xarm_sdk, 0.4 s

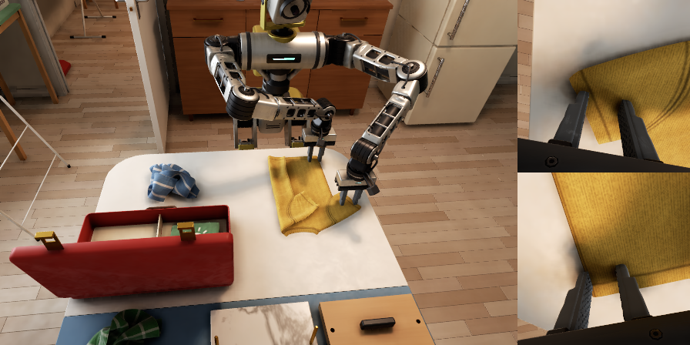R 280 113 14, 1 -1 -100, 0 -100 1, 27. L 498 176 14, 0 0 -100, 0 -100 0, 33. Base. Camera 1215 -224 841, -72 10 -68, 11 99 3
right.set_servo_cartesian([280.2, 113.3, 14.1, 179.7, -0.6, 0.0])
right.set_gripper_position(211)
left.set_servo_cartesian([498.5, 176.0, 14.4, -179.9, 0.0, -0.2])
left.set_gripper_position(255)
base.move(0.0, 0.0, 0.0)

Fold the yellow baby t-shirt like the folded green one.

right.set_servo_cartesian([280.9, 109.8, 12.2, 179.7, -0.3, 0.0])
right.set_gripper_position(130)
left.set_servo_cartesian([498.1, 171.5, 10.3, -180.0, -0.2, -0.2])
left.set_gripper_position(159)
base.move(-0.1, 0.0, 0.0)
